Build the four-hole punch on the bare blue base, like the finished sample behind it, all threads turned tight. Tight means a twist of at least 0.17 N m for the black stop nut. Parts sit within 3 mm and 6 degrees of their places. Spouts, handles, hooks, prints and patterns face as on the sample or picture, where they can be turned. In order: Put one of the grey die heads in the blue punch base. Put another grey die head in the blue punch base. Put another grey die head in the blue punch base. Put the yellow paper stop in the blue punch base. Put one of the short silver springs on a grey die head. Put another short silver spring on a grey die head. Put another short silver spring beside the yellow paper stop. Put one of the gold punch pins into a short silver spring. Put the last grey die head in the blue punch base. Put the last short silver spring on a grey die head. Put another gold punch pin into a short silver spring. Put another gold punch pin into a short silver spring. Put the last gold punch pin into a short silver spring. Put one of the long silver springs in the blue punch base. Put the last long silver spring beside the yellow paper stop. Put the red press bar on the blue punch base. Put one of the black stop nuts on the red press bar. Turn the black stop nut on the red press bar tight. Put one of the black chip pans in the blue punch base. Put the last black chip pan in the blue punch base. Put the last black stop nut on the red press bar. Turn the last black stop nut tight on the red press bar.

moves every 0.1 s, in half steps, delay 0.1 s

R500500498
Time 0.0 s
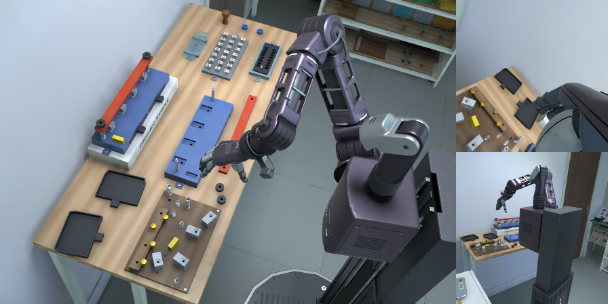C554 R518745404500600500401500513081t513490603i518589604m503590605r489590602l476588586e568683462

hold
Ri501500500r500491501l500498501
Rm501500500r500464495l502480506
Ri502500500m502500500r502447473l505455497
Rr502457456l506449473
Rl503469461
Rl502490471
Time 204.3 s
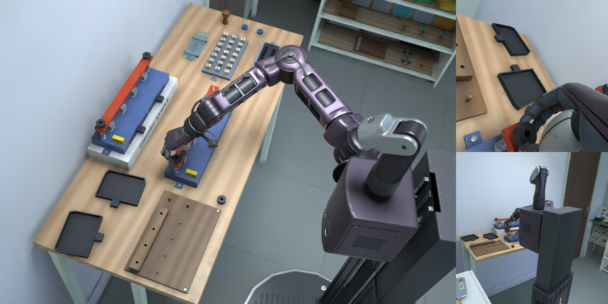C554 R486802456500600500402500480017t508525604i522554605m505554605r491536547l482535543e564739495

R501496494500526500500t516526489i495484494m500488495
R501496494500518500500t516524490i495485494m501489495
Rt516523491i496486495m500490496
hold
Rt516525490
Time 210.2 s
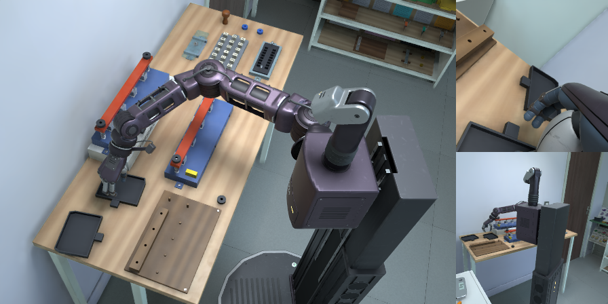C554 R444811432502600504458504409036t512515604i520564605m505564605r491534555l482533550e506751483

R490518474502470500500
R493514481502478500500
R497508485502484500500
R499504492500492500500
hold
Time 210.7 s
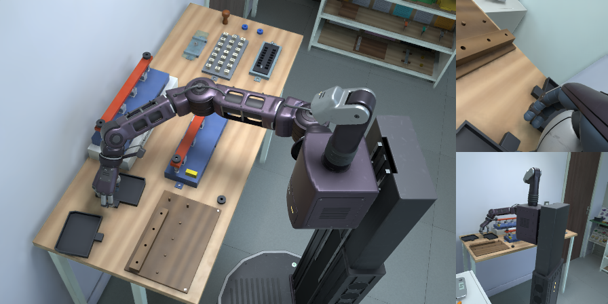C554 R442815427501600505479505402036t512515604i520564605m505564605r491534555l482533550e503756475

hold
R502510502
R501524506
R503536507
R504540503
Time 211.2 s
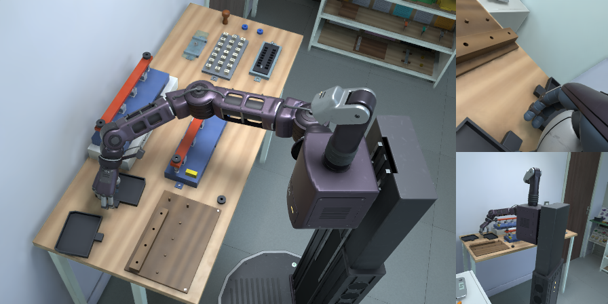C554 R442818428501600505479505402036t512515604i520564605m505564605r491534555l482533550e503758474

R502532500
R502522500
R502510500
hold
hold
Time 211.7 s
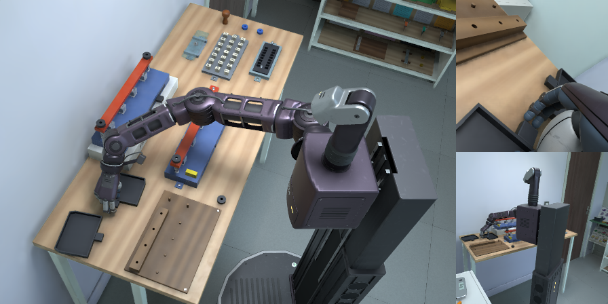C554 R442825429501600505479505402036t512515604i520564605m505563605r491534555l482533550e503762473

Rt500505501i500494500m500495500
hold
Ri500494500m500495500
Rt500506500i500494500m500495500
Rt500507500i500499500m500494500
Rt500507499m500494499
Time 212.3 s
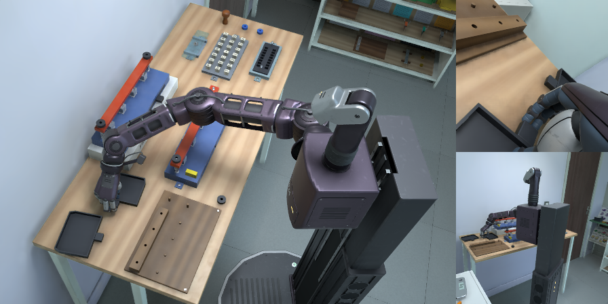C554 R442824429501600505479505402025t512520605i520557606m505557606r491534555l482533550e503762473

Rt500504499m500499499
Rt501508498i499493499m500495498l500500499
Rt501514496i499490498m500492497r500500497l500500498
Rt502519494i498488497m499489496l501500498
R502498498t502519494l501501498
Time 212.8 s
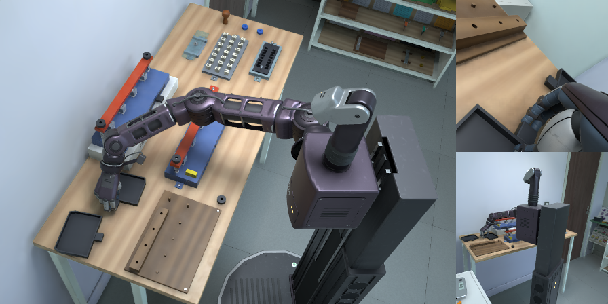C554 R442825429501600505479505402020t513523605i520555606m506555605r491534553l482533548e503762473

R502484498t502519494r500500498l501501498
R502468498i499490497r500500498e498476510
R502460498r500500498l500500498
R502464498
R502478498r500500498l500500498
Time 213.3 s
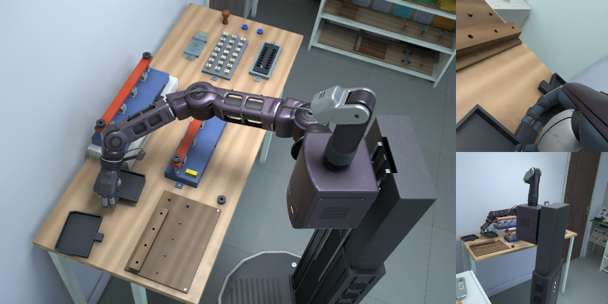C554 R442818429501600505479505402020t512523605i520555606m505555605r492534551l482534546e503757475

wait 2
Rt501519494r500501498l500501498
hold
R503496496
R503484496e498484498
R500470498e498470498
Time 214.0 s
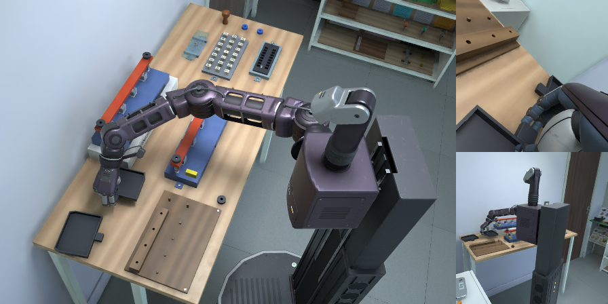C554 R442816429501600505479505402020t512523605i520555606m505555605r492535548l482535543e503756475

R502456498502500500500r500501499e498458500
R502450498e500456502
R502452498e500460502
R502462498e500466500
R502466498e500468498
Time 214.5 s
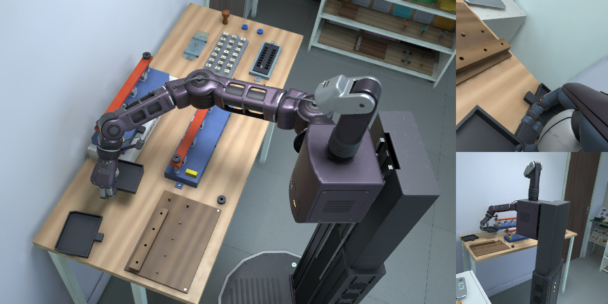C554 R442805429501600505479506402020t512523605i520555606m505555605r492536547l482535543e503745475

R502460498e500460498
R502452498e500454500
R502452498e500454500
R502458498e500458498
R502454498e500456500
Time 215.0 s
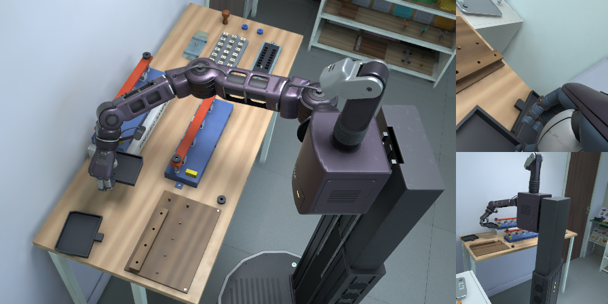C554 R442794429501600505479506402020t512523605i520555606m505555605r492536547l482535543e503734475

R503454496e500456500
R502462498e498460498
R502476498e501472496
hold
hold
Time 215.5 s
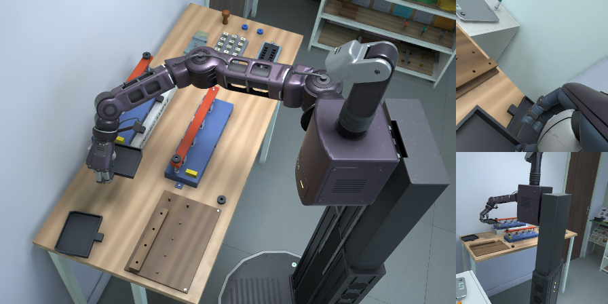C554 R442786429501600505479506402020t512523605i520555606m505555605r492536547l482535543e503726475

hold
hold
hold
R520500504500494500500
R539502509500486500500
R560504517500476500500
